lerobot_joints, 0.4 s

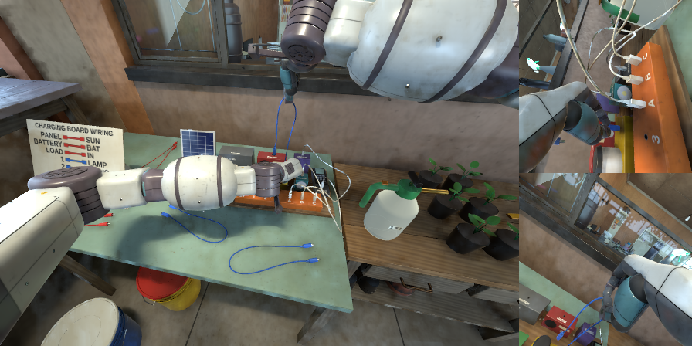R joints 129 32 -86 106 48 -82 76, 817 4 381, 30 0 -95, 95 0 30, 0, tips 24 48 134, 28 64 136, 9 55 80. L joints 97 36 -86 110 8 -59 28, 804 0 86, 66 26 -71, -55 81 -21, 0, tips 19 -50 153, 26 -70 155, 9 -55 80. Torso joints 406. Base. Camera 230 11 585, 75 10 -66, 14 -99 0
{"right_j1.pos": 129.3, "right_j2.pos": 31.7, "right_j3.pos": -85.8, "right_j4.pos": 106.4, "right_j5.pos": 48.0, "right_j6.pos": -82.4, "right_j7.pos": 76.1, "right_grip.pos": 0, "right_thumb_x.pos": 24.1, "right_thumb_y.pos": 47.9, "right_thumb_z.pos": 133.5, "right_index_x.pos": 28.1, "right_index_y.pos": 64.4, "right_index_z.pos": 135.7, "right_middle_x.pos": 8.7, "right_middle_y.pos": 55.3, "right_middle_z.pos": 79.9, "left_j1.pos": 96.5, "left_j2.pos": 35.7, "left_j3.pos": -86.5, "left_j4.pos": 110.2, "left_j5.pos": 7.7, "left_j6.pos": -58.9, "left_j7.pos": 28.1, "left_grip.pos": 0, "left_thumb_x.pos": 19.1, "left_thumb_y.pos": -49.6, "left_thumb_z.pos": 152.7, "left_index_x.pos": 25.7, "left_index_y.pos": -69.6, "left_index_z.pos": 155.4, "left_middle_x.pos": 9.0, "left_middle_y.pos": -55.1, "left_middle_z.pos": 80.1, "t1.pos": 406.3, "forward.pos": 0.0, "left.pos": 0.0, "turn_left.pos": 0.0}

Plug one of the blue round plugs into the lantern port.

{"right_j1.pos": 129.3, "right_j2.pos": 31.7, "right_j3.pos": -85.8, "right_j4.pos": 106.4, "right_j5.pos": 48.0, "right_j6.pos": -82.4, "right_j7.pos": 76.1, "right_grip.pos": 0, "right_thumb_x.pos": 24.8, "right_thumb_y.pos": 52.7, "right_thumb_z.pos": 131.1, "right_index_x.pos": 28.8, "right_index_y.pos": 60.6, "right_index_z.pos": 133.6, "right_middle_x.pos": 8.7, "right_middle_y.pos": 55.1, "right_middle_z.pos": 80.2, "left_j1.pos": 96.5, "left_j2.pos": 35.7, "left_j3.pos": -86.5, "left_j4.pos": 110.2, "left_j5.pos": 7.7, "left_j6.pos": -58.9, "left_j7.pos": 28.0, "left_grip.pos": 12, "left_thumb_x.pos": 21.5, "left_thumb_y.pos": -33.8, "left_thumb_z.pos": 153.3, "left_index_x.pos": 23.1, "left_index_y.pos": -82.3, "left_index_z.pos": 154.7, "left_middle_x.pos": 8.0, "left_middle_y.pos": -54.8, "left_middle_z.pos": 92.6, "t1.pos": 406.3, "forward.pos": 0.1, "left.pos": 0.0, "turn_left.pos": 0.0}
